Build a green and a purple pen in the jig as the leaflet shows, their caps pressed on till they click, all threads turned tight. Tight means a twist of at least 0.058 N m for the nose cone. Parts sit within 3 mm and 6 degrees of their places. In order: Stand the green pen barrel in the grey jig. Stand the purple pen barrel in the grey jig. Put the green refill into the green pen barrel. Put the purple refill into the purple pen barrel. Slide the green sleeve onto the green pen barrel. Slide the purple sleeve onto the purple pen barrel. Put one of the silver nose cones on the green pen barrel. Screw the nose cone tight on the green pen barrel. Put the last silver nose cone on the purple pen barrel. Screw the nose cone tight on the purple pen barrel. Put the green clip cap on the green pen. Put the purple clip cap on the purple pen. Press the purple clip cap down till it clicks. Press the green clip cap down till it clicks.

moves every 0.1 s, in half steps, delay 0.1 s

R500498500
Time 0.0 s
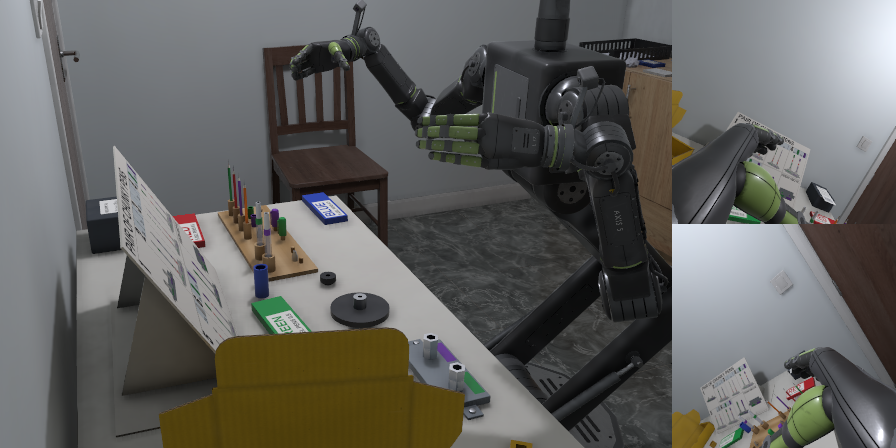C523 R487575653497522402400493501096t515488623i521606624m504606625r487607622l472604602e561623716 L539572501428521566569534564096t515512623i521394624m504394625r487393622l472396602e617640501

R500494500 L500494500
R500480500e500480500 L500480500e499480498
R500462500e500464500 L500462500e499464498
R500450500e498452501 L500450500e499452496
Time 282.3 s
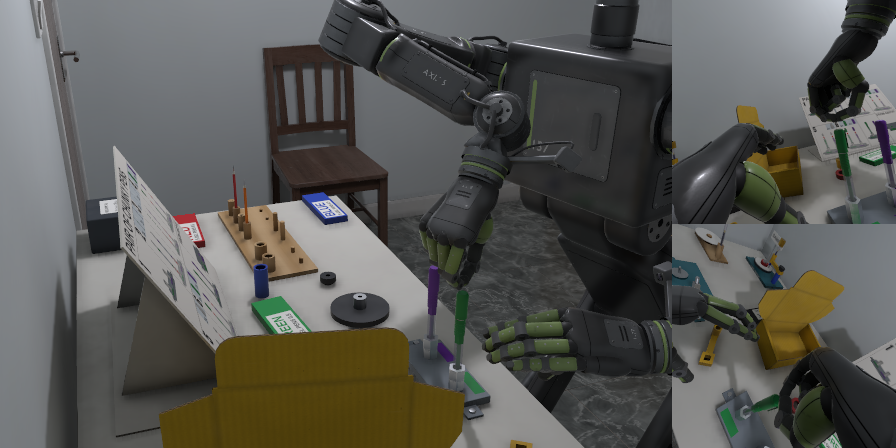C523 R538609449500600500436500423000t517541605i522550606m507546559r490544554l477543549e504538523 L553622427428562532570565531096t515512623i521394624m504394625r487393622l472396602e652639464

R499522503t500499500m500498505r500499504l501498503
R501526504m500498506r500498505l501498504
R501522504t500502499i500498499m500499505r500498504l501498504
R501522504t502511494i502491495m500500504r500499503
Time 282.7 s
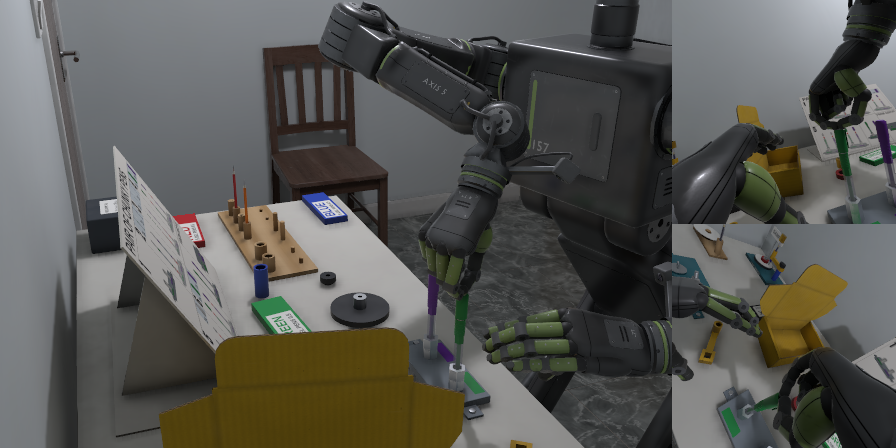C523 R538613448500600500435500424000t517539605i521551606m507544565r490542558l478541552e504540522 L553621427428562532570565531096t515512623i521394624m504394625r487393622l472396602e652639464

R501530504t503519489i503484489m500500501r500500501l501500501
R500528506t504520488i504483489m500501498r500501498l500501499
R499528509i504482489m500500497l500501498
Rt504521488m500500497
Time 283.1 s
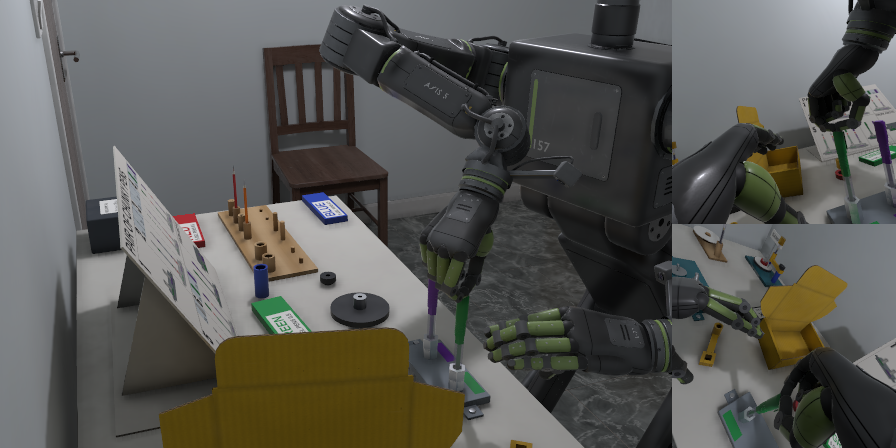C523 R538613448500600498435498424000t517540603i520551604m507545565r490542558l478541553e503541522 L553621427428562532570565530096t515512623i521394624m504394625r487393622l472396602e652639464

Rm500500498r500501498l500500498
R500526506
R499500509t503514496i502488496m500500501r500500501l500500501
R497466510t498494508i498508507m500499505r500497503l501498503e502472512
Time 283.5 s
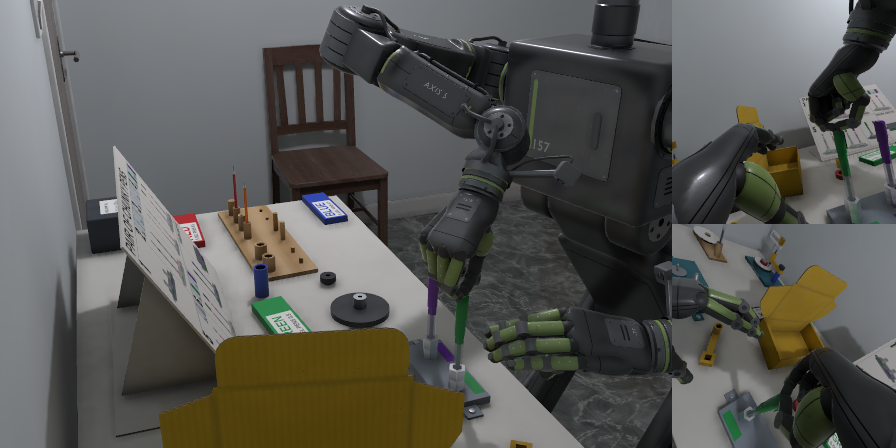C523 R538613448500600499435499424000t517541604i520551605m507545563r490543556l478541551e503541522 L553621427428562532570565531096t515512623i521394624m504394625r487393622l472396602e652639465

R491444516498500501500t499473511i496529510m499499509r500498508l501498505e499460526
R487440528491500503500t498471508i496533508m499499506r500499505l501498507
R476444550484500508500t499477504m500500506r500500503
R465444566476500511500t499489500r500500502l500500503
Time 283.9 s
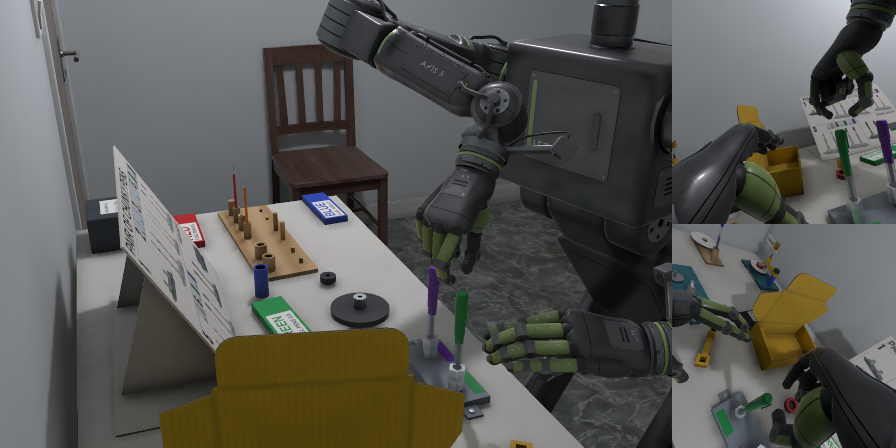C523 R535603452498600496435495424030t515516615i516579616m506543571r490541563l479539558e501533531 L553622427428562532570565531096t515512623i521394624m504394625r487393622l472396602e652639465

R459444575474500512500r500500502
R459446575474500512500r500500502e477482605
R467454561479500512500t501500500r500500502e485486591
R477466547484500508500t501500500e490496572
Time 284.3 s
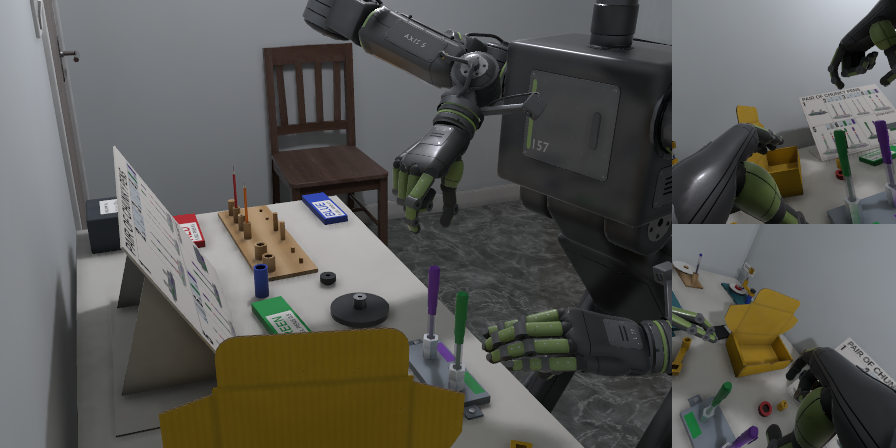C523 R526591467490597477437476427039t514509615i515584616m507543574r490541565l478539560e496530552 L553621427428562532570565531096t515512623i521394624m504394625r487393622l472396602e652638465

R487480528491500505500
hold
hold
hold
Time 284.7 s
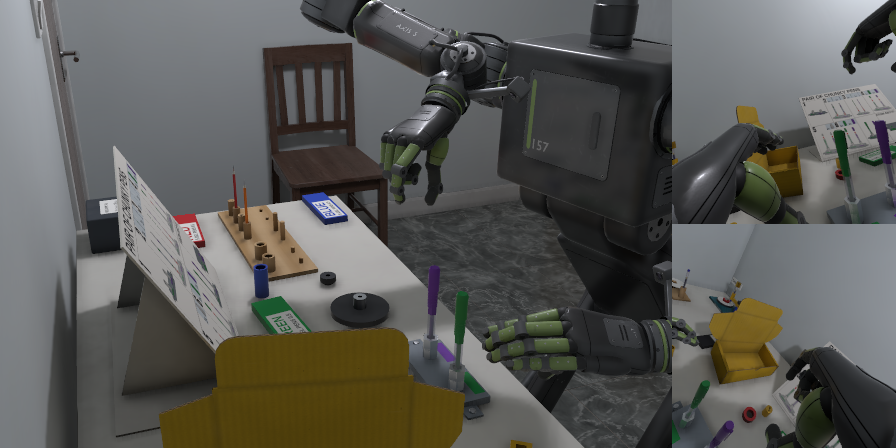C523 R524588471486595471438469428039t515509615i515584616m507543574r490540566l478539560e495530558 L553621427428562532570565531096t515512623i521394624m504394625r487393622l472396602e652638465

R500498500
hold
L505494496
L513482478
